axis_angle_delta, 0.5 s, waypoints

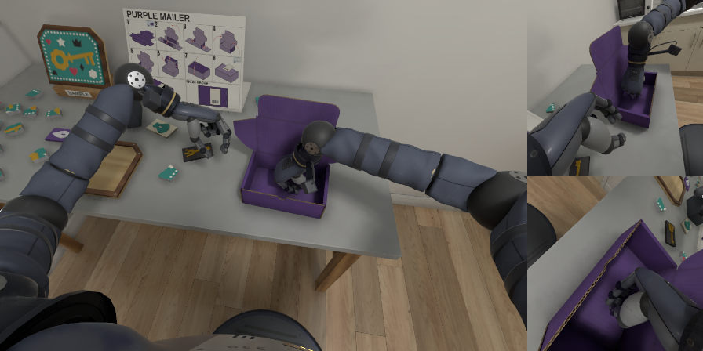R 507 -4 14, 11 -36 -92, 3 93 -36, 0, tips 12 40 121, 23 44 123, 6 50 124, -10 42 60, -21 40 54. L 500 210 143, -31 -28 -91, -62 78 -3, 24, tips 15 -27 125, 24 -66 126, 7 -66 125, -10 -40 66, -21 -39 59. Base. Camera 120 15 602, 57 11 -81, 19 -98 0

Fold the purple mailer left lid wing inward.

right position: 0.0 -0.5 -0.8; rotation: -0.90 0.29 -0.34 0.8; thumb: 0.1 0.1 0.0; index: 0.4 0.8 0.4; middle: 0.0 0.0 0.0; ring: 0.0 0.0 0.0; little: 0.0 0.0 0.0
left position: 1.2 1.9 0.9; rotation: -0.34 0.50 0.80 17.7; gripper: 2.4; thumb: 0.0 0.0 -0.1; index: 0.0 0.0 0.0; middle: 0.0 0.0 -0.1; ring: 0.0 0.0 0.0; little: 0.0 0.0 -0.1
base: 0.0 0.0 0.0
